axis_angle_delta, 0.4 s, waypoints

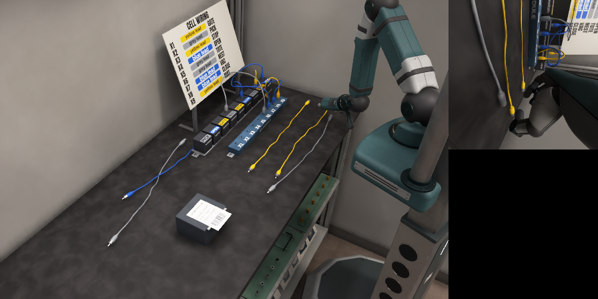R 480 -188 47, 29 -68 -67, 92 40 0, 17, tips 17 24 107, 17 69 108, 6 44 74. Base. Camera -352 1096 1027, 59 -50 -63, -64 -77 0

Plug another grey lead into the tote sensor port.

position: -0.1 0.4 -2.7; rotation: -0.02 0.01 1.00 0.5; gripper: 1.7; thumb: 0.0 -0.1 0.0; index: 0.0 0.1 0.0; middle: 0.0 0.0 0.0
base: 0.0 0.0 0.0
